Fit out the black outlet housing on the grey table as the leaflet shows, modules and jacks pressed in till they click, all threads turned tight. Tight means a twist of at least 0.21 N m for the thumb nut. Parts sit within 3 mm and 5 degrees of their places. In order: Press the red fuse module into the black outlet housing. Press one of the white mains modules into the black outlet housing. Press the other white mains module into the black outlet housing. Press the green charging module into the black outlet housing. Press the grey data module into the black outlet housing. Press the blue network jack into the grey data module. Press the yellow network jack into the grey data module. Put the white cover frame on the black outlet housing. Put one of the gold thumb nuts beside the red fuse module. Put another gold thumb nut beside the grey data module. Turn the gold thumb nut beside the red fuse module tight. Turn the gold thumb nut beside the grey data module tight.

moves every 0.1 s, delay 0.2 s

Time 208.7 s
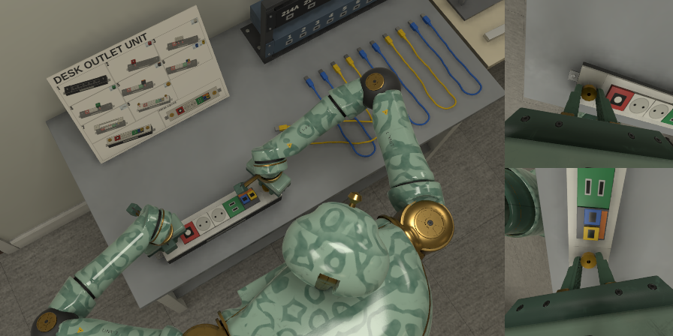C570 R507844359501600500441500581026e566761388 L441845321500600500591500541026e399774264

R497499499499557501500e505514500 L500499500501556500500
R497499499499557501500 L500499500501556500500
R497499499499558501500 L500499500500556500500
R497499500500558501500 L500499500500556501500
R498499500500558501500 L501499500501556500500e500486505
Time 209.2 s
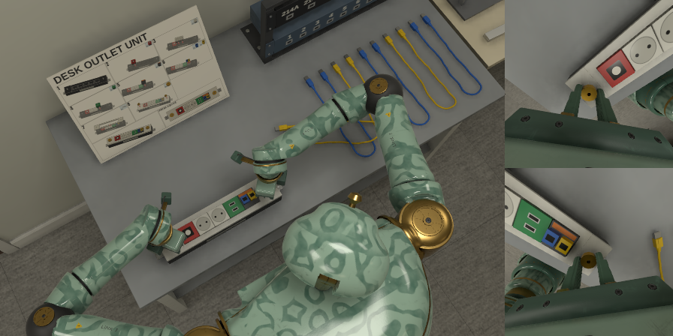C570 R506844358501600500547500588026e569769388 L441845321500600499576500435026e398768266

R498499500500558501500 L501499500501556500500
R498499500500558501500 L501499500501556500500
R498499501500557501500 L501499500501556500500
R499499501500557501500 L501499500501556500500
R499499501500558501500 L501499500501556501500
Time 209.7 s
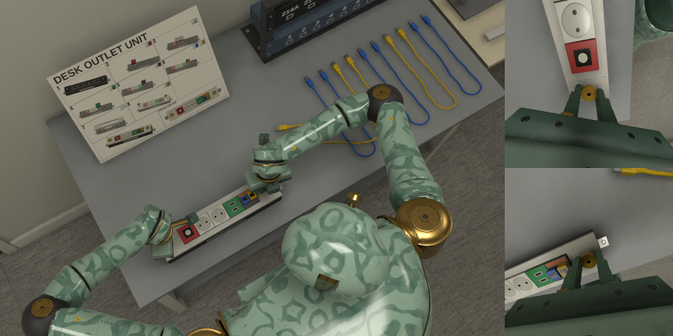C570 R506844358500600500599500515026e572778387 L441845321500600500494500400026e399762269

R499499501500558501500 L501499500501556501500
R500499501500557501500 L501499499500556500500
R500499501500557500500 L501498499500556500500
R500499501500557500500 L500498499500556500500e504485508
R501499500500557500500 L500498499500556500500
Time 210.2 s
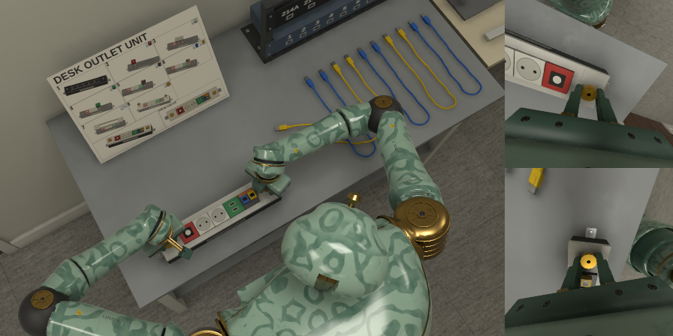C570 R506844358500600500564500423026e574788384 L441845321500600500411500454026e400756272

R501499500500553500500 L500498499500552501500
R501499500500534500500 L500498499500533501500
L500498499500513500500
hold
hold
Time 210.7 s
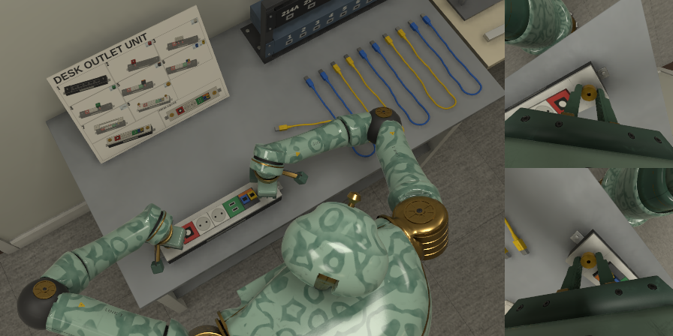C570 R505844358500600500497500400026e575795381 L441845321500600500403500523026e401751275

R501499500500477500513 L500498499500477500513
R501499500500454500500 L500498499500454500500
R501499499500444500500 L500499499500444500500
R500500499500443500500 L500500500500443500500
R500500500500444500500 L500500500500443500500
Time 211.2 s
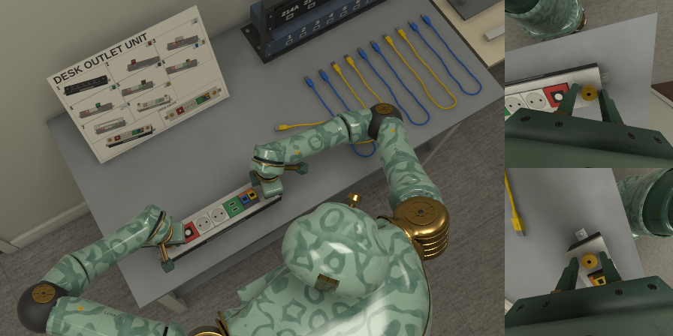C570 R506844358500600500547500412039e574790383 L441844321500600500404500472039e400754273

R501499500500444500500 L500500500500444500500
R501499499500444501500 L500500499500444500500
R500499499500444501500 L501500499500444499500
R500499499500444500500 L501500500500444499500
R500499500501444500500 L500500500500444500500
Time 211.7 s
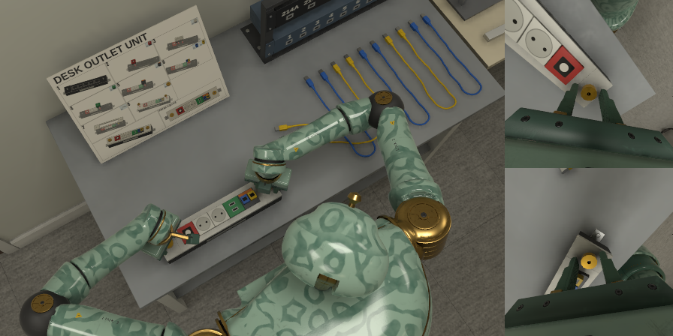C570 R506844358499600500600501506039e573780386 L441845321500600500486500401039e399761270

R500500500501444500500 L500500500500444500500e499508496
R500499500500444500500 L501499499500445500500
R500499500500444500500 L500499500500444500500
R500499500500445501500 L500500500500444500500
R500500499500445501500 L500500500500444500500
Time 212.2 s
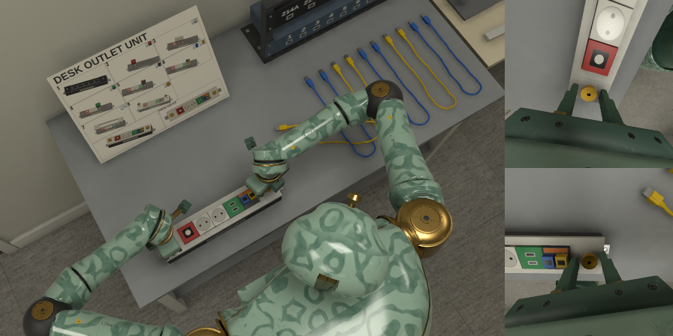C570 R506844358500600500555500583039e570771388 L441845321500600500570500429039e398766267

R500499499500444500500 L500500499500444500500
R500499499501444500500 L500500499500444500500
R500499500501444500500 L501500500500444500500
R500499500500444500500 L501499500500444500500
R500499500500444500500 L500499500500444500500
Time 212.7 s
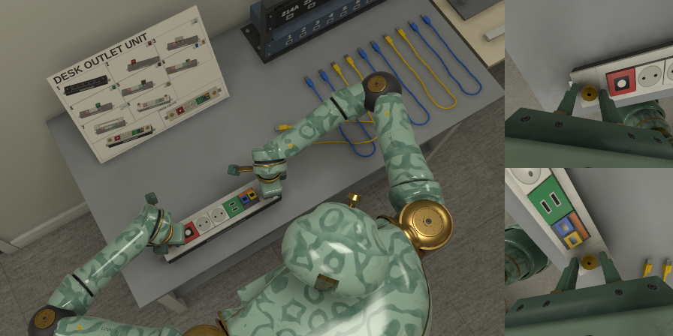C570 R506844358500600500458500591039e567763388 L441845321500600500597500524039e399773265

R500500499500444501500 L500500500500444500500e501508496
R500500499500444501500 L500500500500444500500
R500499500501444500500 L500500500500444500500
R500499500501444500500 L501500499500444500500
R500499499501444500500 L500500499500444500500
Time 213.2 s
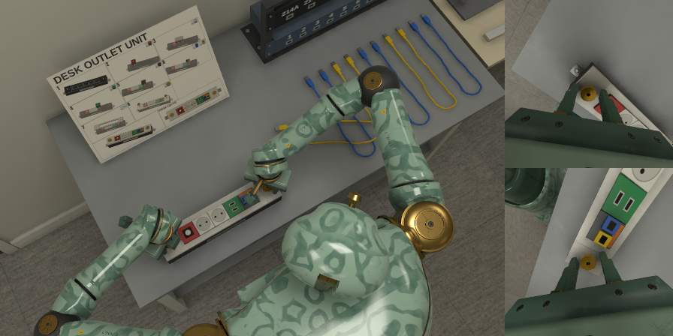C570 R506845358499600500401499510039e563755387 L441845321500600500530500595039e400779263

R500499499500444500500 L500500500500445500500
R500500500500444500500 L500500500500444500500
R500500500501451500475 L501500500500451500475
R500499500501489500500 L501499500500490500500
R499499498499531500500 L500499500500532500500
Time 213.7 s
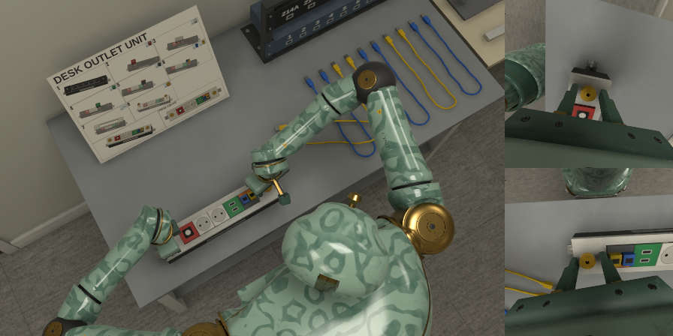C570 R506845359500600500437500423027e560749385 L441845321500600500436500577027e401786261

R499499498499553500500 L500499500500553500500e496485504
R499499498499557500500 L500499500500557500500
R499499498499558501500 L500499500501557500500
R498499498499558501500 L500499500501556500500
R498499498499557501500 L500499500501556500500
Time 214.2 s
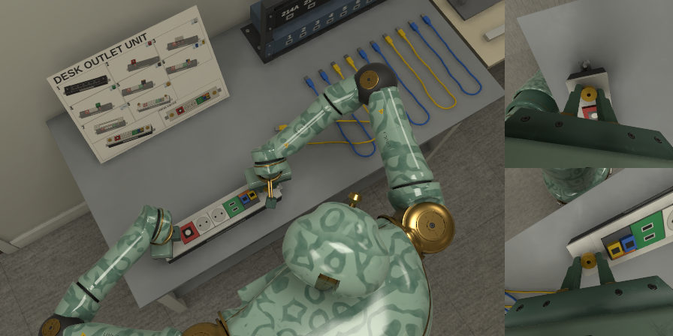C570 R506845359500600500400500491027e562754387 L441845321500600500512500599027e400780262

R498499498499557501500 L500499500501556500500
R498499498499558501500e506513502 L500499500501556500500
R498499498499558501500 L500499500501556500500e498486505
R498499498499557501500 L500499500501556500500
R498499498499557501500 L500499500501556500500
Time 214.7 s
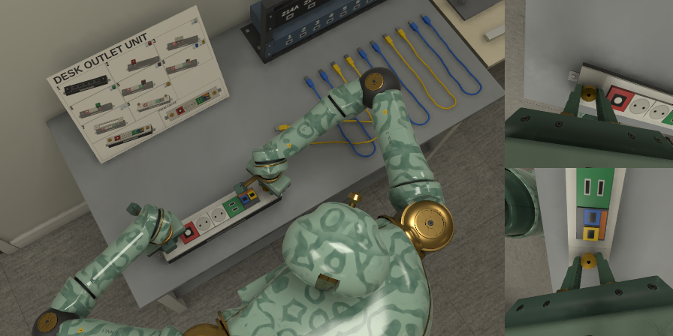C570 R506845358500600501450500586027e566760388 L441845321500600499595500531027e399774265

R498499499499557501500 L500499500501556500500
R498499499499558501500 L500499500501556500500
R498499499499558501500 L500499500501556500500
R498499499499558501500 L500499500501556500500
R498499500499557501500 L500499500501556501500e500487505
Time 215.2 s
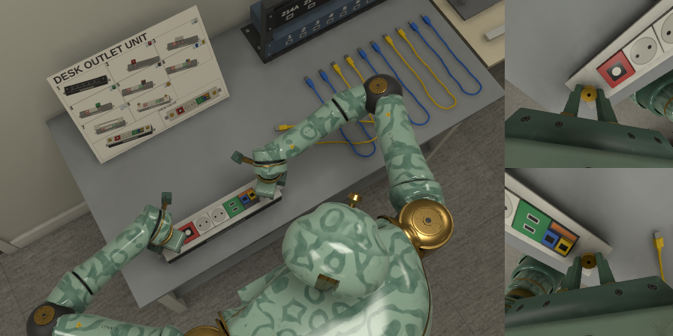C570 R506845358500600500538499592027e569769388 L441845321500600500582500443027e399768267

R498499500499557501500 L500499500501556501500
R498499500499558501500 L500499500500557501500
R498499500500558501500 L500499500500557501500
R499499500500558501500 L500499500501556500500
R499499501500558501500 L500499500501556500500
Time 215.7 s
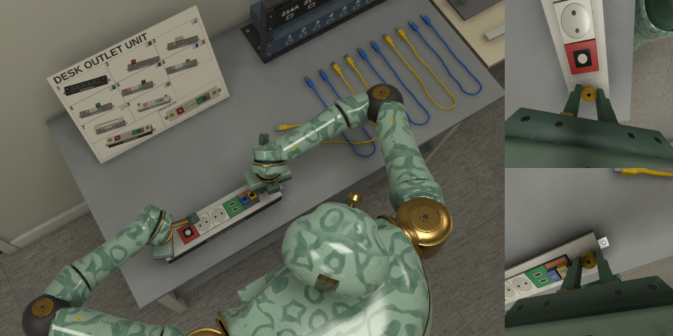C570 R506845358500600500599500515027e572778387 L441845321500600500493500400027e399762269

R499499501500558501500 L500499500501556500500e502485506
R500499501500557501500 L500498500501556501500
R500499500500556501500 L500498500501556501500
R500499500500556500500 L500498500500556501500
R501499500500556500500 L500498500500556500500
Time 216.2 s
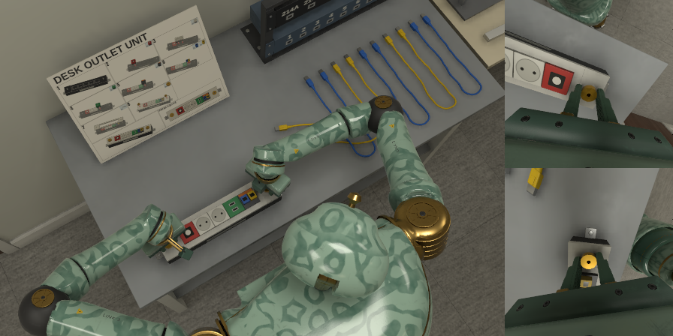C570 R506845358500600500563500422027e574788384 L441845321500600500411500454027e400755273

R501499500500553500500 L500498500500552501500
R501499500500534500500 L500498500500533501500
hold
L500498500500502500500
R501499500500500501500
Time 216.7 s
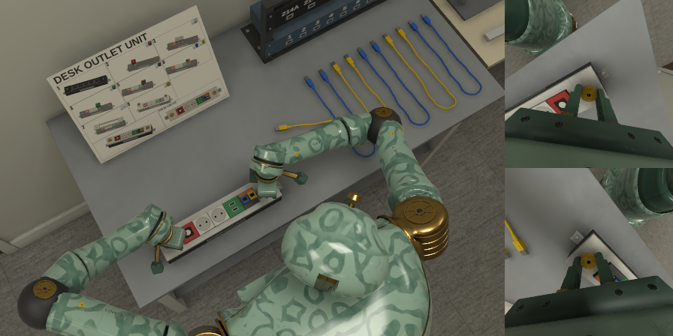C570 R506845358500600500497500400027e575795381 L441845321500600500403500523027e401751275

hold
hold
R501499499500477500512 L500498500500477500512
R501499499500454500500 L500498500500454500500
R500500499500444500500 L500499500500444500500
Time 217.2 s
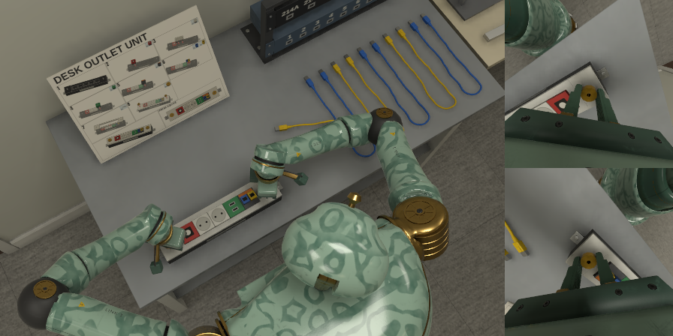C570 R506845358499600500508500400039e575794381 L441845321500600500401500512032e401752274

R500500500500443500500 L501501499500444500500
R500499500500443500500 L500500499500444500500
R500499499500444500500 L500499499500444500500
R500499499501444500500 L500500499500444500500
R500499500501444500500 L501500499500444499500
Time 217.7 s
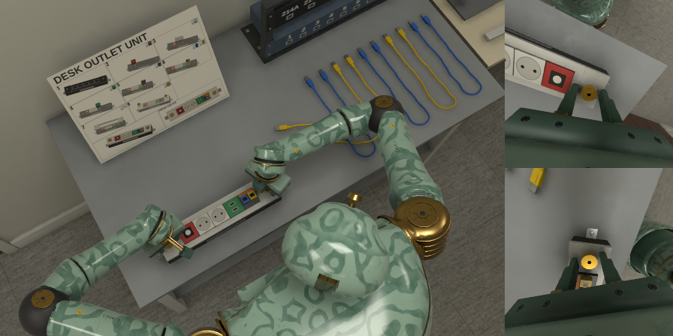C570 R506845358500600500590500456039e573784385 L441845321500600500438500421039e399758271

R500499500500444500500 L501500500500444499500
R500500500500444500500 L500500500500444500500e499509496
R500500500500444501500 L500500500500444500500
R501499500500444501500 L501499500500444500500
R501499499501444500500 L501500499500444500500
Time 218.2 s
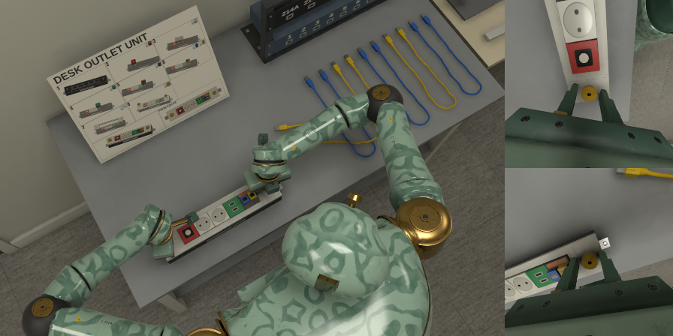C570 R506845358499600500584501554039e571775387 L441845321500600500536500407039e399764268

R500499499501444500500 L500500499500444500500
R500499499500444500500 L500500499500444500500
R500499500500444500500 L500500500500444500500
R500499500500444500500 L500500500500444500500
R500499500500444500500 L500500500500444500500e500508496
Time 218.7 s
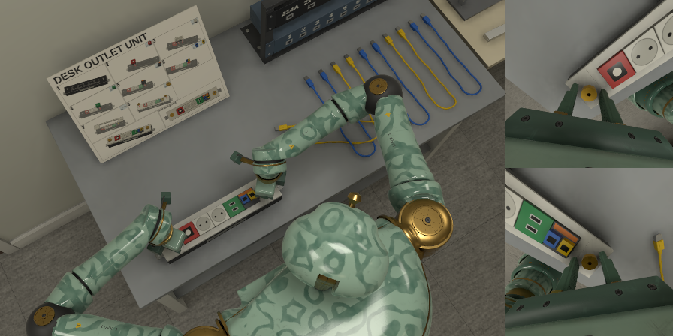C570 R506845358500600500496500600039e568766388 L441845321500600500598500483039e399771266

R500499499501444501500 L501500499500444500500
R500500499501444501500 L501499500500444500500
R500500500500445500500 L500499500500445500500
R500499500500444500500e491482497 L500500500500445500500
R500499500501444500500 L500500499500444500500
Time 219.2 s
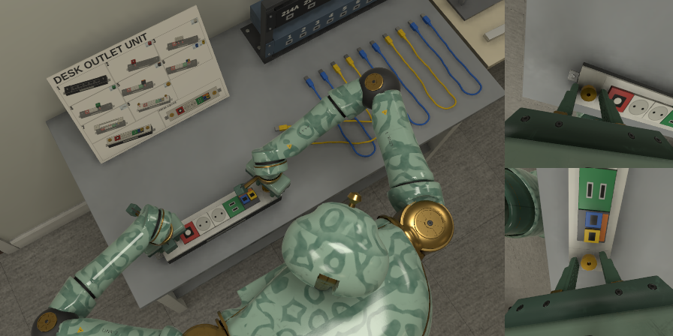C570 R506845358499600500413500549039e565758388 L441845321500600500566500575039e399776264

R500499500501444500500 L501500499500444500500
R500499499500444500500 L501500499500444500500
R500500499500444500500 L500500500500444500500
R500500500501444500500 L500499500500444500500
R500499500501451500475 L500500500500452500475e502508498
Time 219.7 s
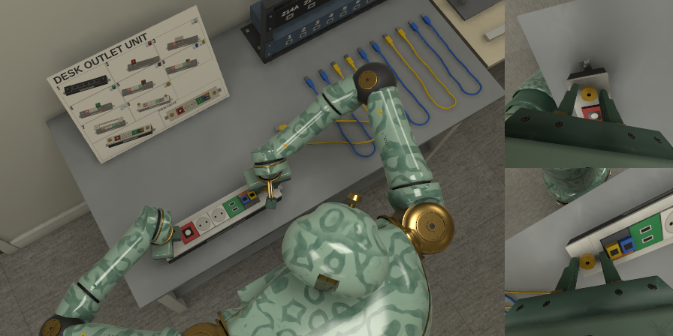C570 R506845358499600500413499450039e560750386 L441845321500600500470500595039e401783261

R501499500500489500500 L501500500500489500500
R499499498499530500500 L501500500500528500500
R499499498499551500500 L500499500500549500500
R499499498499556500500 L500499500501554500500
R499499497499557501500 L500499500501555500500
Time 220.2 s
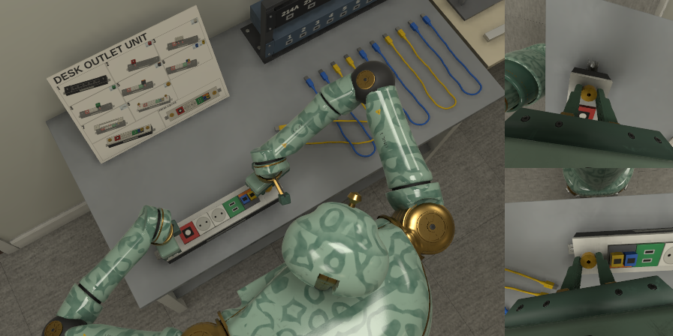C570 R506845359500600500414500450026e560750386 L441845321500600500468500595027e401783262

R499499497499556501500 L500499500500554500500
R498499497499556501500 L500499500501553501500
R498499497499556501500 L500499500501553501500
R498499498499556501500 L500499500501554500500e498486505
R498499498499556501500 L500499500500554500500
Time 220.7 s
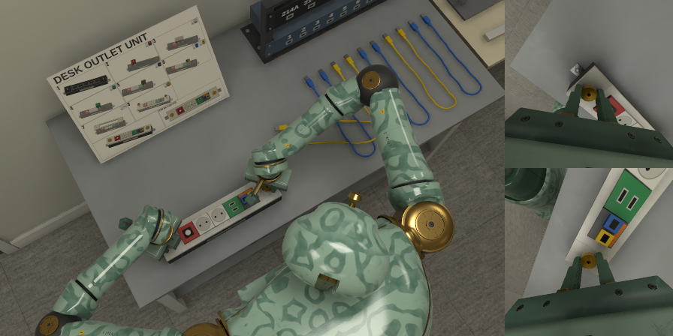C570 R506845359500600501411500547026e564757387 L441845321500600500561500579026e399777263

R498499498499556501500 L500499500500553500500
R498499498499556501500 L500499500501553500500
R498499499499556501500 L500499500501553500500
R498499499499556501500 L500499500501553500500
R498499499500557501500 L500499500500553500500
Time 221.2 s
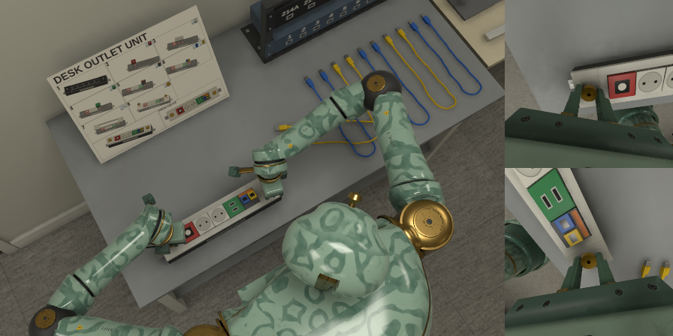C570 R506845358501600500491500600026e567765388 L441845321500600500600500493026e399771265

R498499499500557501500 L500499500500554500500
R498499500500556501500 L500499500500554500500e500486506
R498499500500556501500 L500499500501553500500
R498499500499557501500 L500499500501553501500
R498500500499556501500 L500499500500553501500
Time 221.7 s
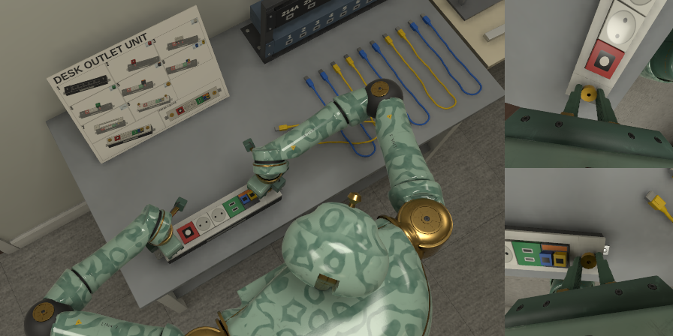C570 R506845358500600500580500561026e570773387 L441845321501600500550500413026e399765268

R499500500500556501500 L500499500500553501500
R499500501500555501500 L500499500500551500500
R499500501500546501500 L500499500501543500500
R500500501500536500500 L500499500501534500500
R500500500500531500500 L500499500500529500500
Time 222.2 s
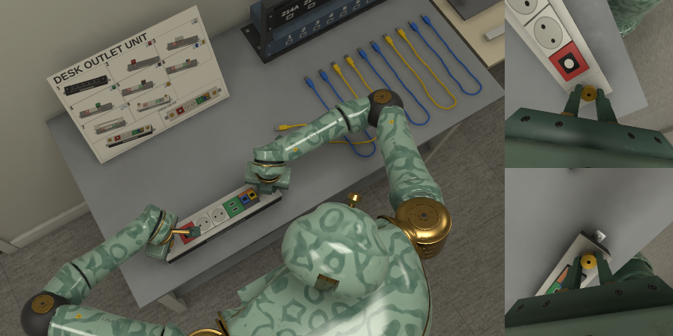C570 R506845358500600500596500471026e573782386 L441845321500600500462500408026e399760270

R500500500500528500500 L500499500500527500500
R500500500500518500500 L500499500500517500500
hold
hold
R500500500500512501500 L500499500501512500500e501494502
